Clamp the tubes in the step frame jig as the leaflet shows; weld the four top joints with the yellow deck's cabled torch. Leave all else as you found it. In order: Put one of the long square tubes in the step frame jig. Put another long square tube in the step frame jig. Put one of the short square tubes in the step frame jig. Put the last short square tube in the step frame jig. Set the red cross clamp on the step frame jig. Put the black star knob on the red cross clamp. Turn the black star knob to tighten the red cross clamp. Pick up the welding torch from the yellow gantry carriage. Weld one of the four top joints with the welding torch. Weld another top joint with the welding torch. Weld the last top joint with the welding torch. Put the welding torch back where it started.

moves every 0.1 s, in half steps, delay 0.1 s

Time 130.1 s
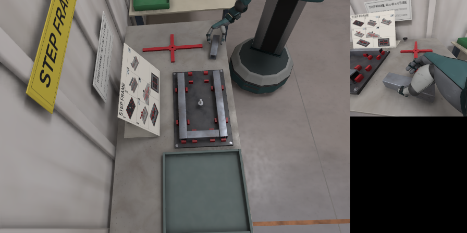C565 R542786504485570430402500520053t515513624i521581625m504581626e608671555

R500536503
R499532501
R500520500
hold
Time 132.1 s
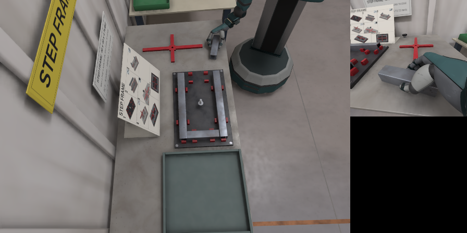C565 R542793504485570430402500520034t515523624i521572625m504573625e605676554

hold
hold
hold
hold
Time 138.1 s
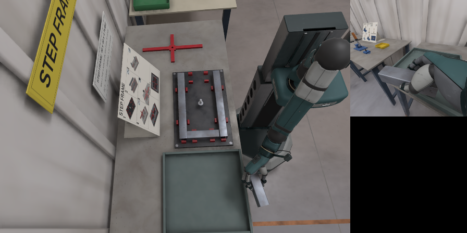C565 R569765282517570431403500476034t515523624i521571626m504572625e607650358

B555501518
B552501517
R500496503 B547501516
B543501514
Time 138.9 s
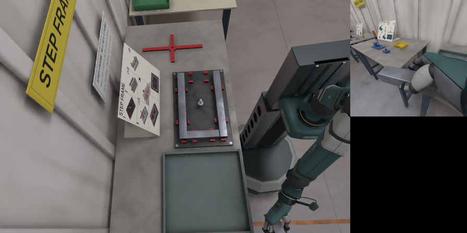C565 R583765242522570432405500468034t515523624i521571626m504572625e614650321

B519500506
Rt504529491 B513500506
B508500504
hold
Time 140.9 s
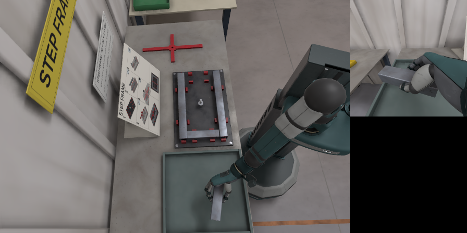C565 R519765284482570431403500525034t515523624i521571626m504572625e589650334

B500500413
B500500413
B500500414
B500500416
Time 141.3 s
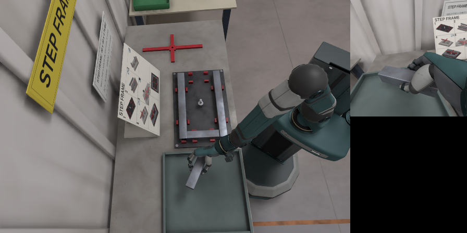C565 R500765320464570438414500551034t515523624i521571626m504572625e581650346

B500500418
B500500420
B500500424
B501500429
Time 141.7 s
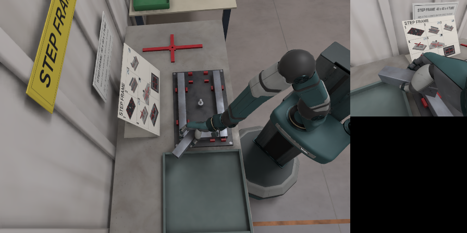C565 R493765348452570447426500567034t515523624i521571626m504572625e578650359

B501501434
B500501440
B500501446
B500501453
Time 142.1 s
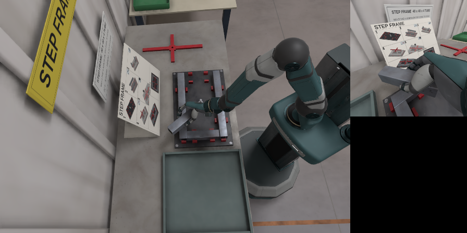C565 R492765376443570457440500580034t515523624i521571626m504572625e577650369

R501496499 B500501460
B500501467
Rt503529491 B500501475
R501496499 B500501482
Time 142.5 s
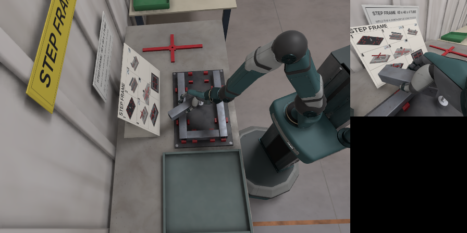C565 R493765389439570463448500585034t514523624i521571626m504572625e577650375

B500501491
hold
R501496499
hold
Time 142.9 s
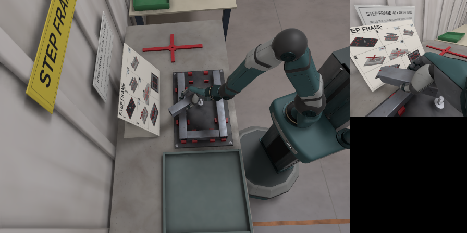C565 R493765390439570463448500586034t513523624i521571626m504572625e577650376

hold
hold
R509496519500504500500 B500500500
R518496539500510500500
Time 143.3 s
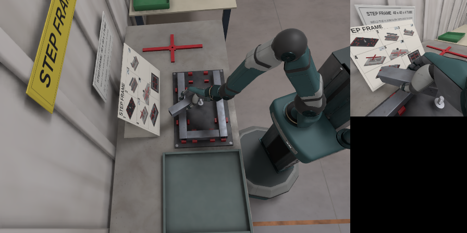C565 R494765392438570464450500587034t513523624i521571626m504572625e577650377

R525496561497516500500
R534496579497520500500
R538498591497524500500
R539498596499526501500t505529491
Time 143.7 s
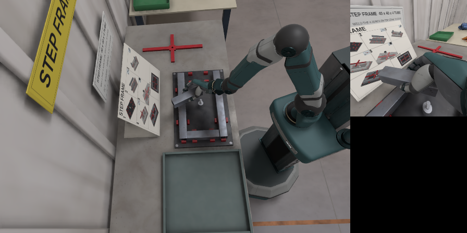C565 R499765406434569471461502592034t513523624i521571626m504572625e580649382

R540498597499526501500
R542496599499526501500
R542496599497526500500
R542498599497524500500
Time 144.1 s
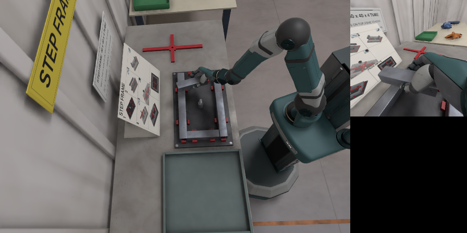C565 R507765426429568482479504598034t514523624i521571626m504572625e583650388

R539498596499524501500
R538496591499522501500
R532496574500518500500
R524496554500512500500
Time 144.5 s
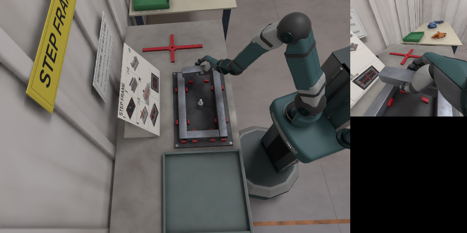C565 R513765444427568492493505600034t514523624i521571626m504572625e585651395

R515496530500508500500
R508496512
hold
hold
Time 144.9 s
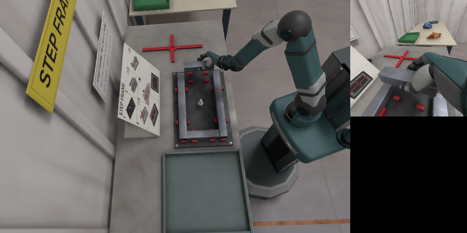C565 R515765448427568494497505600034t514523624i521571626m504572625e586651396

R501518499t506529490
R500540497499502501500
R500554497
R501552499499502501500
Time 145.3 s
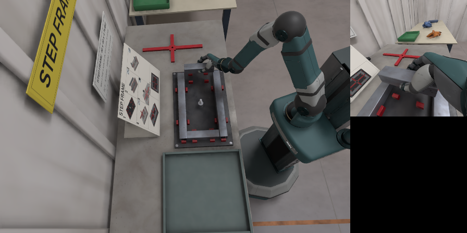C565 R515772448426567494497506600034t515523624i521571626m504572625e581656400

R503544497
R501534499
R501528499
R503526500
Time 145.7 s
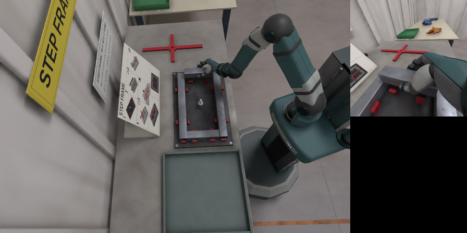C565 R515782448426567494497506600034t515523624i521571626m504572625e576662405

R501526499
R500528500
R501532499
R501536499499500499500t503528491m500488495
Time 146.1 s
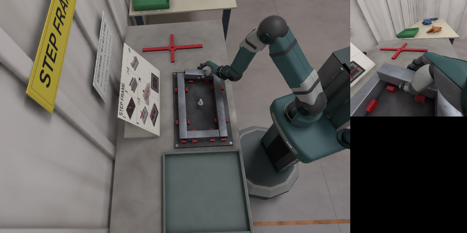C565 R515785448425566495497505600034t518523624i521571626m504572625e573666407

R499532499
Rt498528492m500488496
R501516499t499530491i499481494m500490498
hold
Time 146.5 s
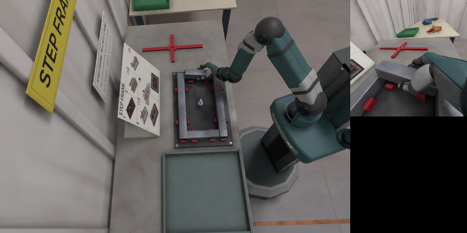C565 R515787448425566495497505600034t520522624i521571625m504571624e572668408

hold
hold
R500512500
R500514500
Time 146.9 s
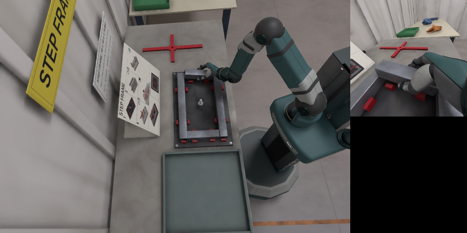C565 R515787448425566494497506600034t519522624i522571625m503571625e572668408

R503518500
R503522500
R503524500
hold
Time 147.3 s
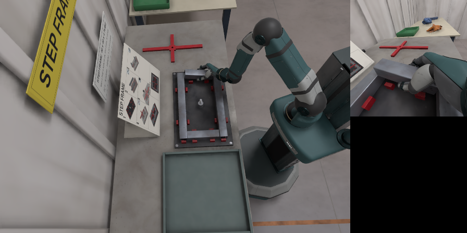C565 R515789447425566494497506600030t520523624i522572625m504565623e571670409

R501514501i498479494m501499499
hold
hold
R504500502t502525491i500480494m500495500
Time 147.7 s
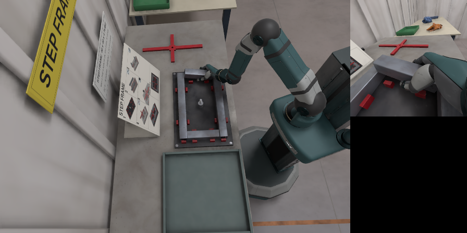C565 R514791448426566494497506600015t516534622i520565624m505561621e570671410

Rm500495501
hold
R513498499500502500500
R520496498
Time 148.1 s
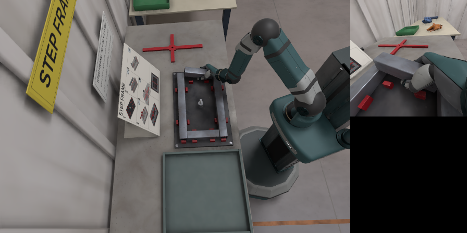C565 R515791448426567494498506600012t517533622i520564624m505556622e570671410

R517492498t503521492m499502500
R513486496499502501500t501521492i500486496
R511482495
R509484495i500485495m500498499
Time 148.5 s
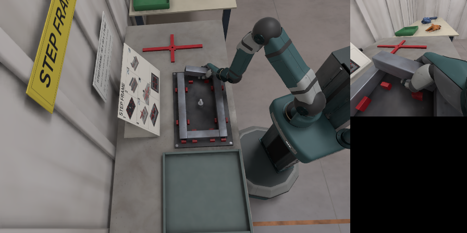C565 R516790449426567495499506600012t517535622i520564624m504559622e572669410

hold
R507494496
Ri500484495m500500501
hold
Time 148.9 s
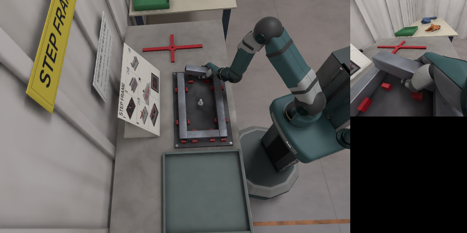C565 R516789449426567495499506600011t517535622i520564624m504557621e572669409

hold
R499484496
R494470497500498500500
R493450498
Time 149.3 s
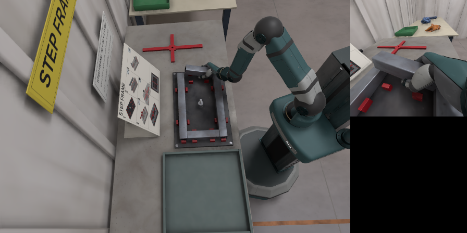C565 R516787449426567495498506600010t514536622i520564624m504557622e573667408

R493442504t505518493
R495444524500504500500
R499456548500508500500
R500474575500510500500
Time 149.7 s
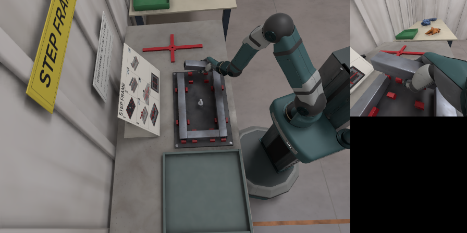C565 R515776455426567497502507600010t514536621i520564624m504557622e579660405

R499492589500512500500
R501504593501512501500
R504512591501512501500
R507526571500510500500t506517494i500483495
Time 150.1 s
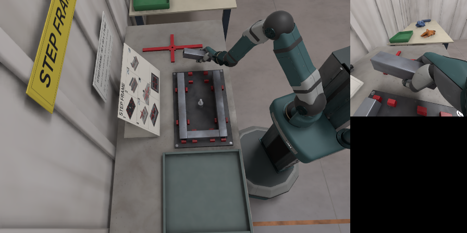C565 R514778474425567503510507599010t515536621i520564624m504557622e579665411

R506540547
R505550523503502500500
R504552510
R506542503
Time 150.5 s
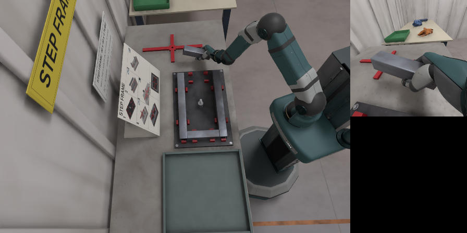C565 R514789478426567504511506599010t516536622i521564624m504557622e576674418

R506528500
R504520499
R503516500
R503510500t506517494i499483494
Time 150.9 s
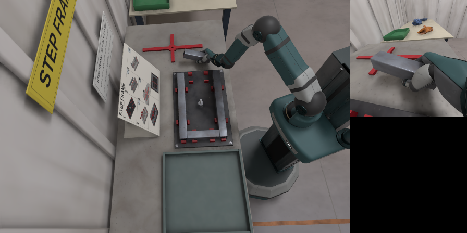C565 R514794479426567505512506599010t516536622i521564624m504557622e574678420

hold
hold
hold
R500500500t504514495i500487496
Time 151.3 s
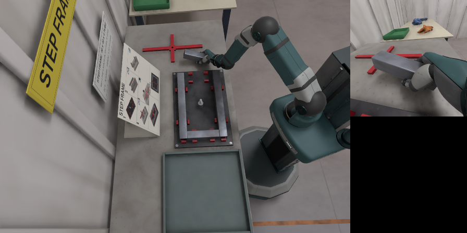C565 R514794479426567505512506599010t517536622i520564624m504557622e574679421

Rt501505499i500496499
Rt500499500i500501500m500501500
R501496499t500497500i500502500m500504500
Rt501496500i500503500m500506501
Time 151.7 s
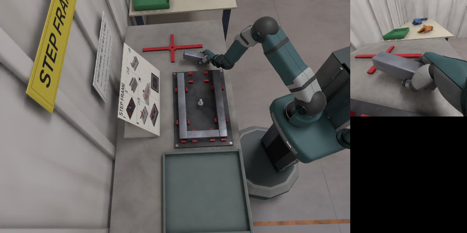C565 R514795479426567505512506599019t515530623i519569625m504559622e574679421

Rt501482501i501516500m500522502
Rt501477501i502519500m500524503
Rt501478500i502518500m500522502
Rt500490500i501504500m500518500
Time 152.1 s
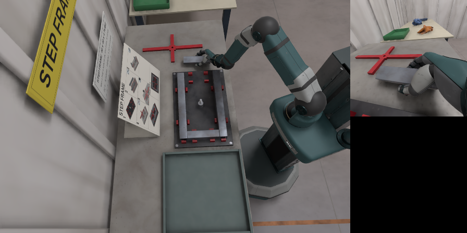C565 R514794479425566505511505599062t516509624i521589625m505582625e574679421

Rt499501501i500495501m499513500
Rm499509500
Rt500504500i500496500m499504500
Rt500502500m499500501
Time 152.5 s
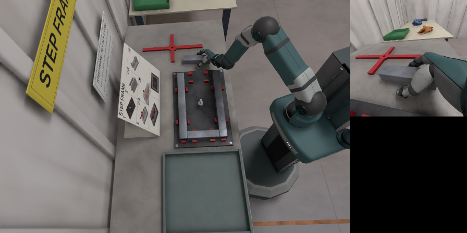C565 R514794479426567505511505599064t515509625i521584626m505593624e574679421

Rm499498501
Rm499496501
Rm498495501
Rm498493501
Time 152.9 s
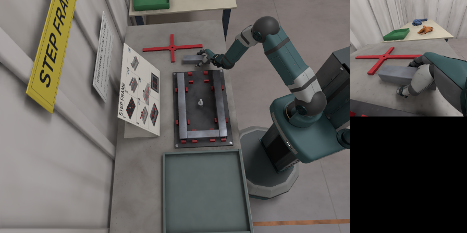C565 R514794479425566505512505599062t515510625i521583625m505591625e574679421

Rm498493501
Rm499493500
Rm499494500
Rm499495500
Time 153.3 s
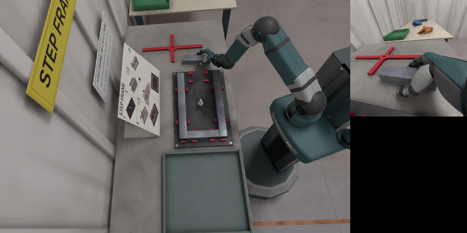C565 R514793479425566505511505599059t515510625i521583625m504584626e574678421

Rm499496500
hold
hold
R501498501504500502500
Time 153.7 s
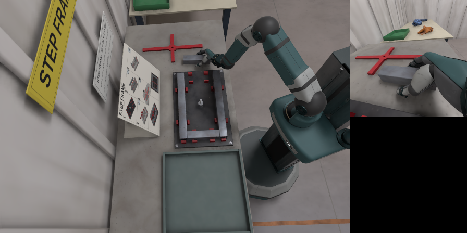C565 R514793479425566505511505599058t515510625i521583625m504582626e574678421

R504490507511498503500m499499500
Rm500501500
Rm501502500
Rm501502500
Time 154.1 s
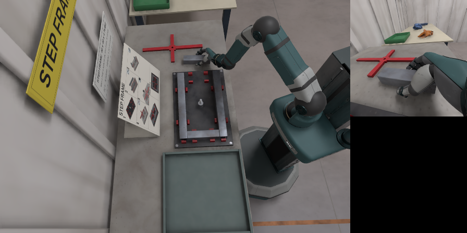C565 R515792480425565508511500599058t515510625i521583625m503582626e574679421

hold
hold
Rt500505500i500495500m500495500
hold
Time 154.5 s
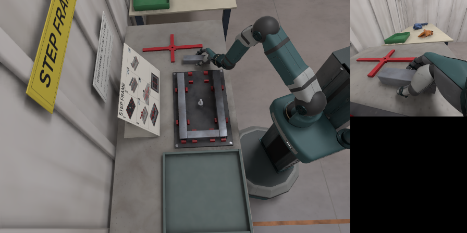C565 R515792480425565508511500599056t515511625i521582625m504582626e574679421

Ri500495500m500495500
Rt500504500i500495500m500495500
Rt500504500i500495500m500495500
Rt500504500i500495500m500494500
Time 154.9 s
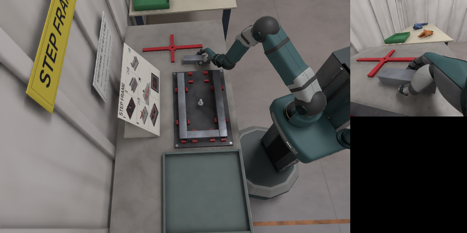C565 R515792480425565508511500599044t515517625i521575625m504576626e574679421

Rt500504500i500501500m500500499
Rt500505500i500501500m500501499
Rt500505500
Rt500505500
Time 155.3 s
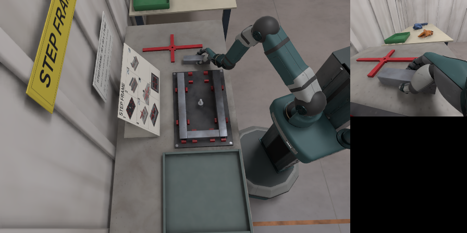C565 R515792480425565508511500599039t515522625i521575625m504576625e574679421

Rt500501499i500499500
Rt500511497i500492499m500496499
Rt502522494i500485497m500492498
Rt503529490i499481495m500490497
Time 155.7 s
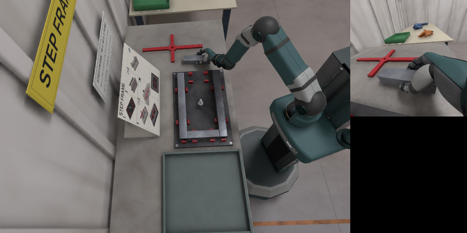C565 R515792480425565508511500599035t515524624i521573625m504575625e574679421

Rm500491498
Rt503529491m500490498
R501500501
hold
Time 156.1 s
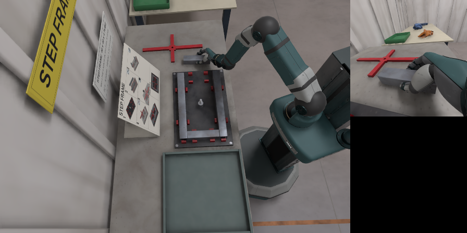C565 R515792480425565508511500599034t515524624i521573625m504574625e574679421

hold
hold
hold
hold
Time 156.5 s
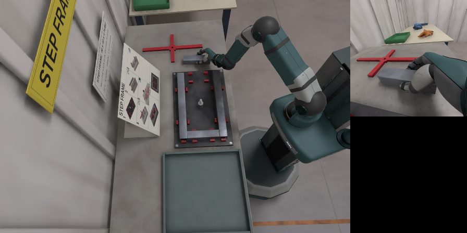C565 R515792480425565508511500599034t515524624i521573625m504574625e574679421

hold
R501498501
R501494501
R501488501
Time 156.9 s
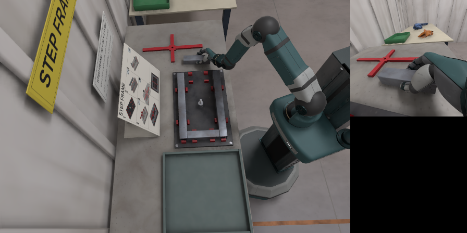C565 R515792480425565508511500599034t515524624i520573625m504574625e574679421

R501480501
R500464500
R501452499
R503436497
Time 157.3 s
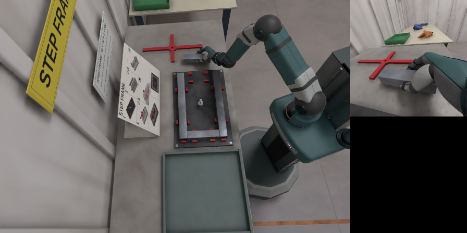C565 R515785480425565508511500599034t514524624i520573625m503574625e576674419

R502428493
R501430477501498501500
R500444456500496503500
R500464436500494503500
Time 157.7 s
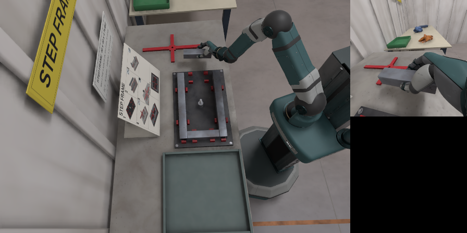C565 R515773474424564507509500600034t514525624i520573625m503574625e581664412

R498482422501490504500
R498494416501490504500
R496498415500490503500
R496502418500490503500
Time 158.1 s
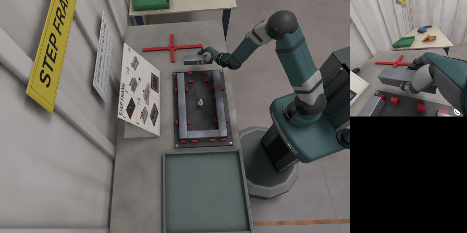C565 R515772457422563502502500600034t514524624i520573625m503574625e580660406

R497504425500490503500
R497512448500492503500
R497518467
R498514483
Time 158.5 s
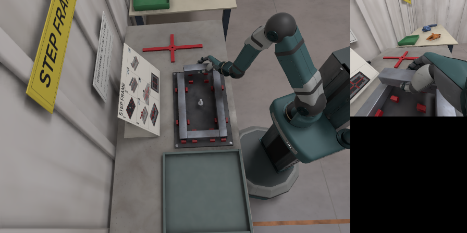C565 R515775448421561498497500600034t514524624i520573625m503574625e577660404

hold
hold
R500496500500500500500
R500496500 B501500500
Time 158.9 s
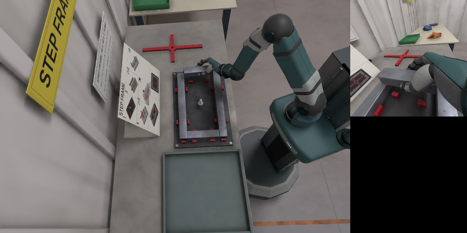C565 R514775447421561498497500600034t514524624i520573625m503574625e577661404

B509500500
B522500500
Rt506528491m501489497 B530500500
B526500500
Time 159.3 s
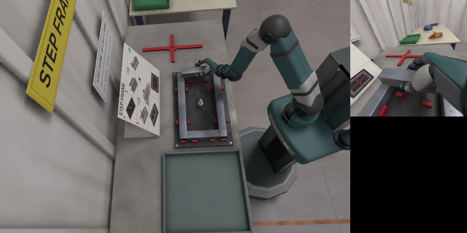C565 R507775445421561498497500600034t514524624i520573625m503574625e570661401

B513500500
hold
hold
hold
